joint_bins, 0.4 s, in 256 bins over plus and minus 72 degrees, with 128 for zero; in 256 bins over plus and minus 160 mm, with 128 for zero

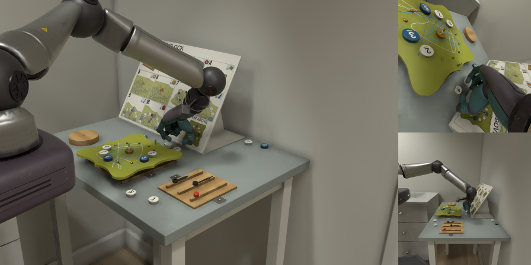R joints -25 78 -56 74 -82 -87 27, 615 70 24, 20 4 -98, -19 98 0, 20, tips 17 23 107, 17 71 108, 6 44 74, -10 40 66, -22 39 59. Torso joints 713. Base. Camera -263 -646 507, 75 55 -37, 59 -81 2

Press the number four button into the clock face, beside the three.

129 130 129 127 129 129 127 54 128 128 128 128 128 128 128 128 128 128 128 128 128 128 128 128 128 128 128
